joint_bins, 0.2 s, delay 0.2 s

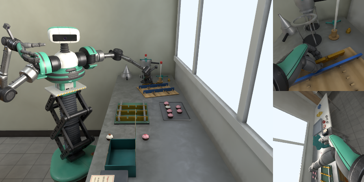R joints 35 59 34 127 75 -89 120, 425 -341 497, 68 73 -4, 66 -63 -40, 96, tips 15 -12 123, 21 106 124, 4 106 125, -13 107 122, -28 104 102. L joints 89 90 -105 82 52 -88 156, 324 726 34, 22 36 -91, 85 -53 -1, 17, tips 15 -31 124, 24 -63 125, 6 -63 125, -10 -40 66, -22 -39 59. Torso joints 271. Base. Camera 1518 -777 660, -64 69 -35, 73 68 0

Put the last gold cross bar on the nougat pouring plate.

128 128 128 128 128 128 128 255 128 128 128 128 128 128 128 128 128 128 128 128 128 128 128 128 128 128 128 128 128 128 32 129 126 128 128 130 128 128 130 128 128 128 128 128 128 128 128 128 128 128
